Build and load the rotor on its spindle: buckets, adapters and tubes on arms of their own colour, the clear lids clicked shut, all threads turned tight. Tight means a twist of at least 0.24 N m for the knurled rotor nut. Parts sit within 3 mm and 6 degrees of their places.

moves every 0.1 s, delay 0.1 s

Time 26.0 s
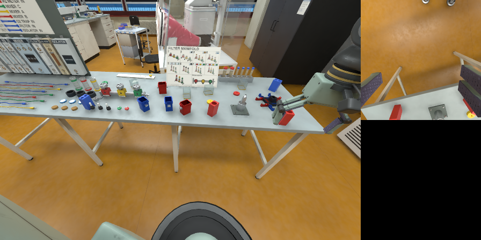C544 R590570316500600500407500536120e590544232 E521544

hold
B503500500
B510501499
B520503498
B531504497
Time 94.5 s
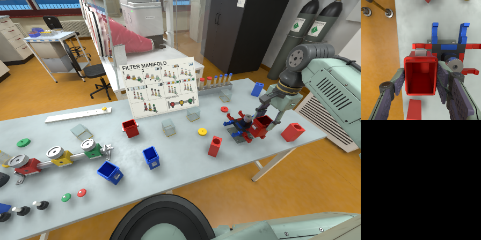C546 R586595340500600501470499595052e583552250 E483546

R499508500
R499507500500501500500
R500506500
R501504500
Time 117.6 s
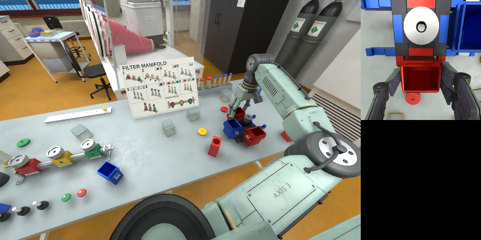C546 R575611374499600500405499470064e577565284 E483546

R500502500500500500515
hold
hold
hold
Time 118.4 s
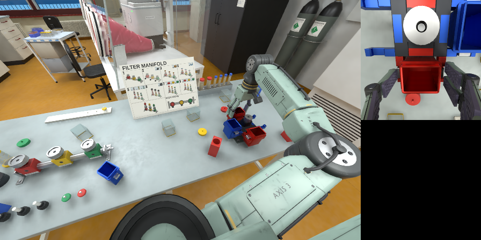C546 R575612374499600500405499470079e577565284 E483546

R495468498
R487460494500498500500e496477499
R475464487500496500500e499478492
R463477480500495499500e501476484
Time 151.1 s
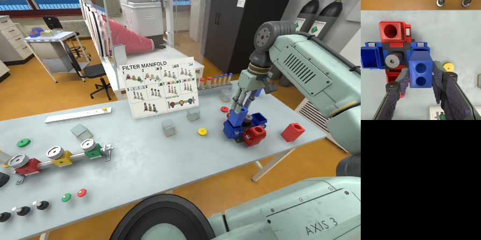C546 R563584351500600500405500470038e579547265 E483546

R500508500
hold
hold
hold
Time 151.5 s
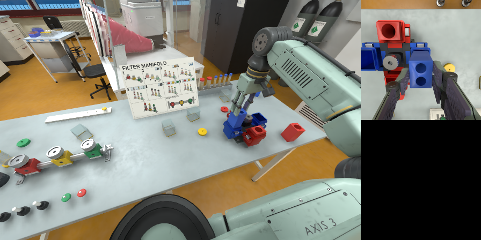C546 R563587351499600500405500470038e580549265 E483546

R500509501
R500519501
R500525500
R500527499e504511496
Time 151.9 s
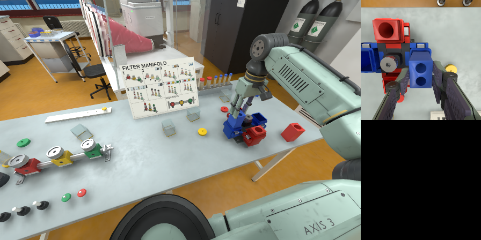C546 R563592351500600500405500470038e581551265 E483546

R500526500e503509497
R499524500
R500518500
R500512500
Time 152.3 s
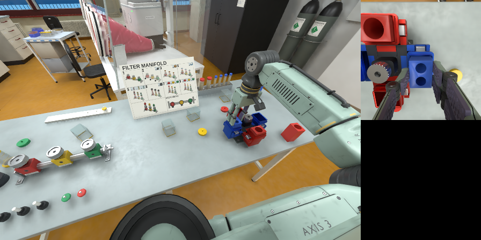C546 R563603351500600500405500470038e582556264 E483546

hold
R500501500
hold
hold
R500502500500501500515
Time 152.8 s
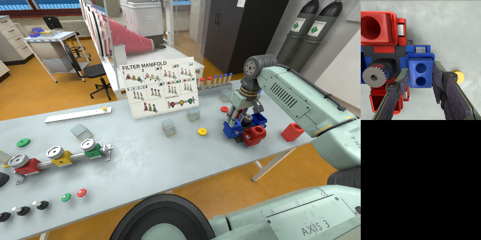C546 R563605351500600500405500470038e583558264 E483546

hold
hold
hold
hold
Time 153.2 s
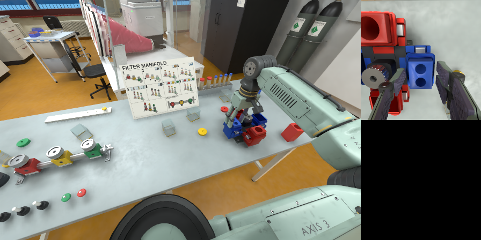C546 R563605351500600500404500471053e583558264 E483546

R500499500
R500494500
R500485500
R500478500
R500476500e496486502
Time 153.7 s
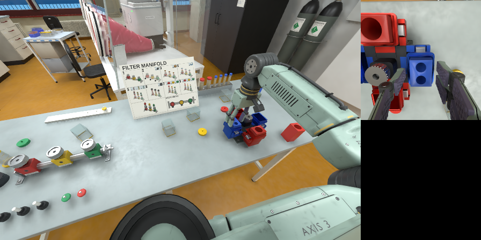C546 R563604351500600500404500471053e583557264 E483546

R500481500
hold
R500498500
hold
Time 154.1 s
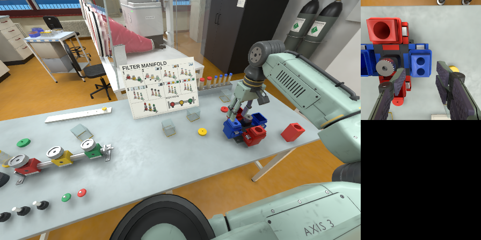C546 R563595351500600500404500471053e581553264 E483546

R500500500
B501498499
B503495496
B505489493
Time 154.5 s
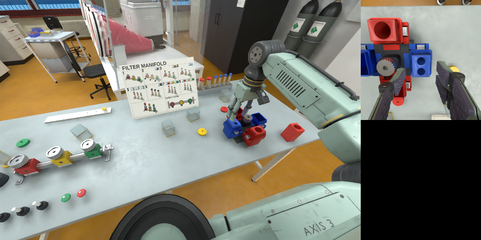C546 R564595351500600500404500471053e581553264 E483546

B508484489
B511478485
B514474481
B516469478
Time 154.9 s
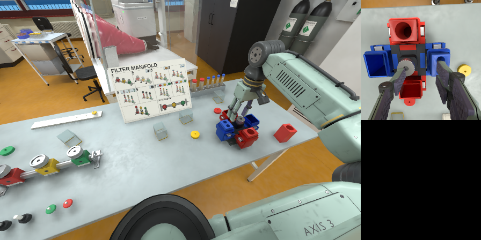C546 R564595351500600500404500471053e580553264 E483546

B517465476
B519462474
B520460472
B521457470
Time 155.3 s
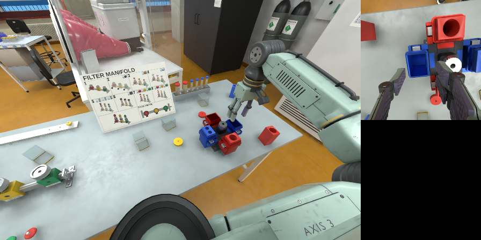C546 R564595351500600500404500471053e579553264 E483546

B522456470
B522455470
B521457470
B521457470
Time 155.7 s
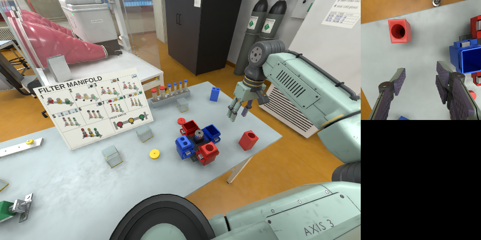C546 R564595351500600500404500471053e579553263 E483546

B520460472
B519462474
B517466476
B516469478
